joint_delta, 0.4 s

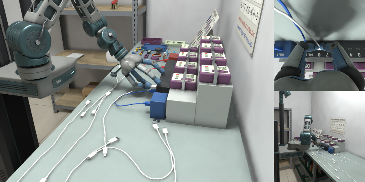R joints 50 -114 35 126 38 -5 11, 527 128 853, 70 2 -71, 48 72 50, 78, tips 0 -14 157, 13 0 158, 0 83 158, -87 0 158. Torso joints 575. Base. Camera 743 -795 1276, -26 86 -44, 96 28 -1

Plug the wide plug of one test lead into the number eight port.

R496517505490495497487497t500502499i494500496m500500500r500500500 B500500500
